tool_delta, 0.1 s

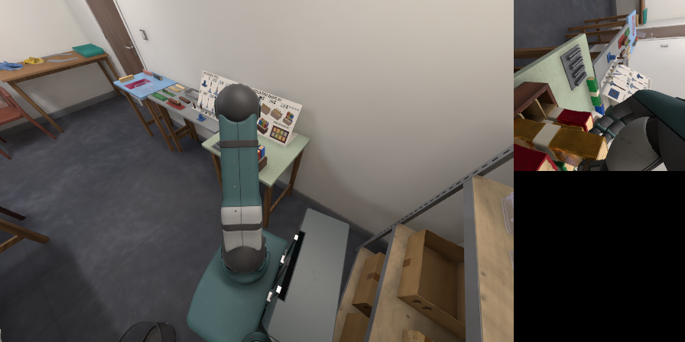R -36 641 740, 49 74 46, -71 3 71, 25, tips 15 27 124, 24 66 125, 6 68 125. Base. Head -64 50. Camera 855, 0 77 64, 100 0 0

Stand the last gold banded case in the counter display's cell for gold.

R504500504500500500485t501516496i499492498m499492497
